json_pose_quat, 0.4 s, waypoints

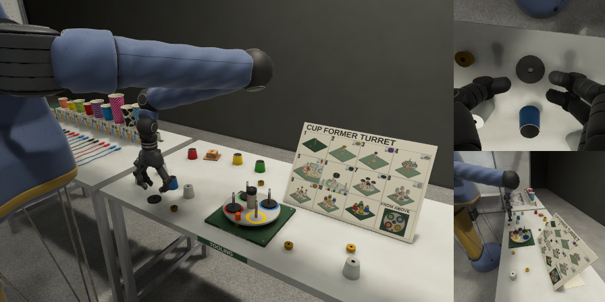R 510 -56 51, 0 0 -100, -4 100 0, 53, tips 0 -39 163, 15 37 164, -15 37 163. Base. Camera -248 -944 710, 75 53 -40, 57 -82 -2
{"arm": {"position": [0.510, -0.056, 0.051], "rotation": [0.001, -0.019, 1.000, 0.001], "gripper": 0.053, "thumb": [0.000, -0.039, 0.163], "index": [0.015, 0.037, 0.164], "middle": [-0.015, 0.037, 0.163]}, "base": [0.000, 0.000, 0.000]}

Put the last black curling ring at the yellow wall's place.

{"arm": {"position": [0.503, -0.056, 0.009], "rotation": [0.000, -0.023, 1.000, 0.002], "gripper": 0.052, "middle": [-0.015, 0.037, 0.164]}}
